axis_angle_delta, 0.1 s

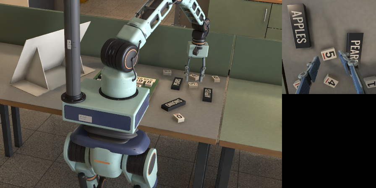R 593 -222 54, 1 0 -100, -27 96 0, 58. Base. Camera -1236 -390 850, 87 21 -45, 26 -96 6

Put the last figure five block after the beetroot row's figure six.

position: -0.1 0.0 -1.2; rotation: -0.15 -0.23 0.96 0.1
